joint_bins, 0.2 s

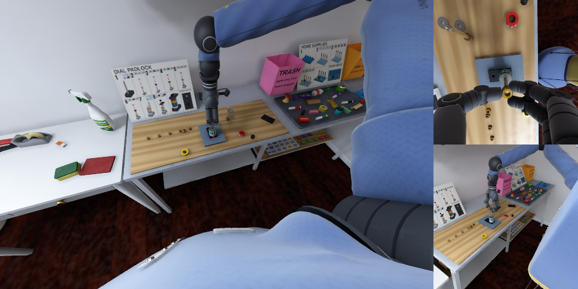R joints 115 31 -116 118 -69 14 -1, 664 -106 138, 0 1 -100, -100 8 1, 8, tips 0 -17 158, 15 14 160, -15 14 160. Torso joints 630. Base. Camera 129 -20 638, 60 -13 -79, -21 -98 0

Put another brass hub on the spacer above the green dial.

126 128 127 128 129 125 127 0 128 128 128 128 128 128 128 128 128 128 128 128 128
